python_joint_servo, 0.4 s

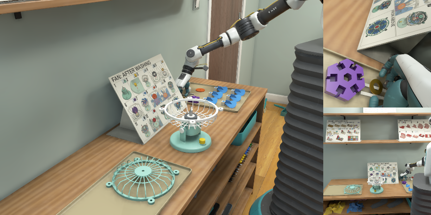R joints -1 54 50 98 -44 -66, 305 -632 10, 0 0 -100, 99 17 0, 26, tips 16 19 107, 16 75 108, 6 44 74, -10 40 66, -22 39 59. Torso joints 455. Base. Camera 1295 485 627, -55 -73 -41, -79 61 -2
arm.servo_j([-0.025, 0.948, 0.874, 1.718, -0.775, -1.149])
arm.gripper.move(0.026)
arm.move_thumb(0.016, 0.019, 0.107)
arm.move_index(0.016, 0.075, 0.108)
arm.move_middle(0.006, 0.044, 0.074)
arm.move_ring(-0.010, 0.040, 0.066)
arm.move_little(-0.022, 0.039, 0.059)
torso.move(0.455)
base.move(0.000, 0.000, 0.000)

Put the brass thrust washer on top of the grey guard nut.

arm.servo_j([-0.021, 0.944, 0.865, 1.718, -0.777, -1.158])
arm.move_thumb(0.016, 0.020, 0.106)
arm.move_middle(0.007, 0.044, 0.075)
arm.move_little(-0.021, 0.039, 0.059)
